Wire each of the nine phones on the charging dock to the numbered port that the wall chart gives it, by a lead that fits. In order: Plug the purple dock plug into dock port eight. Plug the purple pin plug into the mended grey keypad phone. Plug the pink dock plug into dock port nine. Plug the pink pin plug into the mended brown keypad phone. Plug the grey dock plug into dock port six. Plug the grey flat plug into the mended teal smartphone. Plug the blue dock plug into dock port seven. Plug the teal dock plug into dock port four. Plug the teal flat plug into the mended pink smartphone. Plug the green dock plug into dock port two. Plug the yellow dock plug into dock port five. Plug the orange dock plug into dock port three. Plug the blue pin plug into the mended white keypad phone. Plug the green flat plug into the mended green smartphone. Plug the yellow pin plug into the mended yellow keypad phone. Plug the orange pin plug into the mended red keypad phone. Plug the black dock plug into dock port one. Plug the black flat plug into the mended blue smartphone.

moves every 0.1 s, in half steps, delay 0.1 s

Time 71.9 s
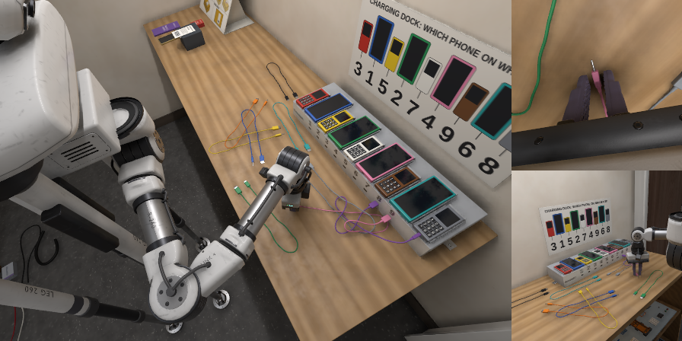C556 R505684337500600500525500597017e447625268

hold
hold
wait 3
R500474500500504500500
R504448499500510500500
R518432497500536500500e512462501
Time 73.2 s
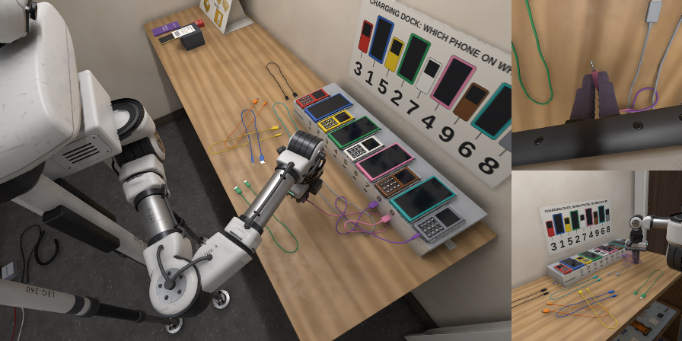C556 R515669335500600500577500564007e453617271

R555486489500590500500e525488514
R555486489501590498500e525490514
R556488487500590500500e528492517
R556488487500588500500e526492518
R554486486500590500500e526486518
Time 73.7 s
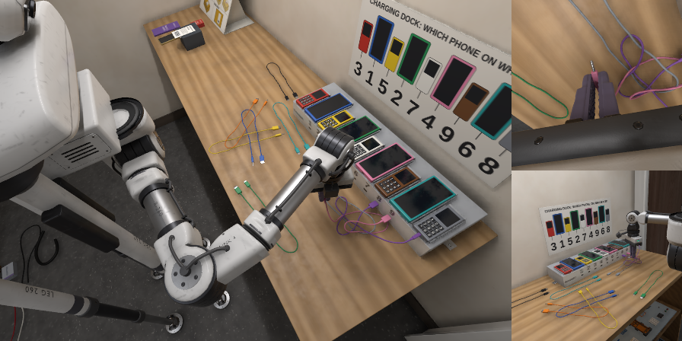C556 R528666333500600500600500497007e459615274

R553486488498590499500
R555486489500590500500
R559486490501588498500
R569496493501580498500e539490532
R577506500498566499500
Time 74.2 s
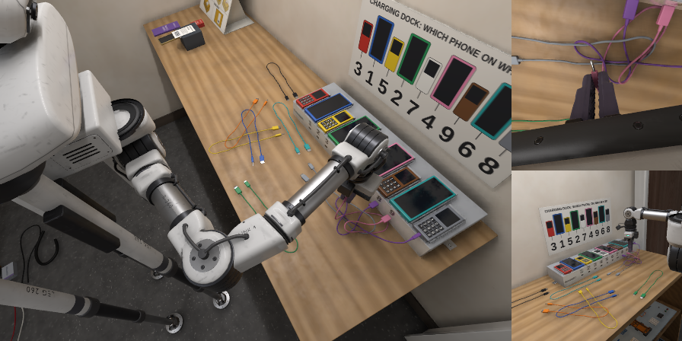C556 R542662330500600500568500427007e467613280

R569518507498540499500
R550524515
R526516512501502498500
R509506505
hold
